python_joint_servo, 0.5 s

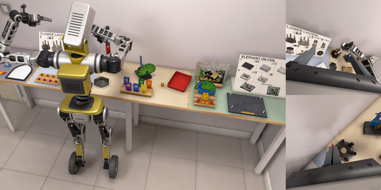R joints 84 11 -82 78 -131 102 98, 569 -72 238, 45 -34 -83, -60 -80 0, 2. L joints 6 83 58 124 -66 86 40, 325 308 529, 74 -45 -51, -26 -88 40, 110. Torso joints 462. Base. Camera -1220 -496 1376, 73 5 -69, 9 -100 3
right.servo_j([1.461, 0.188, -1.428, 1.368, -2.292, 1.783, 1.715])
right.gripper.move(0.002)
left.servo_j([0.099, 1.443, 1.011, 2.173, -1.155, 1.503, 0.706])
left.gripper.move(0.110)
torso.move(0.462)
base.move(0.000, 0.000, 0.000)

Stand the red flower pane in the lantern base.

right.servo_j([1.453, 0.165, -1.435, 1.333, -2.299, 1.785, 1.741])
right.gripper.move(0.000)
